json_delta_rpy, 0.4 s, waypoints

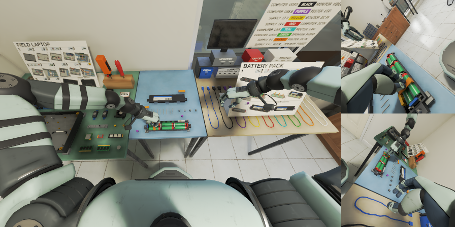R 443 -272 166, -1 3 -100, 34 94 2, 22, tips 13 22 105, 20 57 105, 5 57 105, -8 34 55. L 400 91 38, 1 0 -100, -3 100 0, 0, tips 13 -37 104, 19 -44 105, 5 -43 105, -8 -35 50. Base. Head 0 58. Camera 120 -1 609, 53 0 -85, 0 -100 0

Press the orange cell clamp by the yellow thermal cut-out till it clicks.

{"right": {"position": {"x": 29.7, "y": 21.8, "z": -13.0}, "rotation": {"roll": 0.0, "pitch": 0.1, "yaw": -7.9}, "grip": 0.28, "thumb": {"thumb_x": 0.0, "thumb_y": -1.0, "thumb_z": -1.0}, "index": {"index_x": 0.0, "index_y": 0.1, "index_z": 0.0}, "middle": {"middle_x": 0.0, "middle_y": 0.1, "middle_z": 0.0}, "ring": {"ring_x": 0.0, "ring_y": 0.0, "ring_z": 0.1}}, "left": {"position": {"x": 1.9, "y": 4.8, "z": 26.1}, "rotation": {"roll": 0.3, "pitch": 0.2, "yaw": 0.5}, "thumb": {"thumb_x": 0.0, "thumb_y": 4.5, "thumb_z": -0.5}, "index": {"index_x": 0.6, "index_y": -5.1, "index_z": -0.5}, "middle": {"middle_x": 0.5, "middle_y": -5.0, "middle_z": -0.5}, "ring": {"ring_x": 0.0, "ring_y": 0.5, "ring_z": 2.5}}}
